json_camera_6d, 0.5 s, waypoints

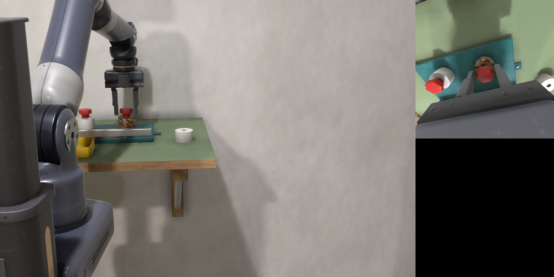R -243 -83 1544, 0 96 27, 99 -4 11, 46. Camera 406, 0 -96 -27
{"arm": {"position": [-0.243, -0.083, 1.544], "rotation": [-0.115, -0.270, 0.956, 0.993, -0.036, 0.109], "gripper": 0.046}}

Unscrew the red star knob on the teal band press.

{"arm": {"position": [-0.243, -0.084, 1.542], "rotation": [-0.128, -0.270, 0.954, 0.992, -0.043, 0.121], "gripper": 0.006}}
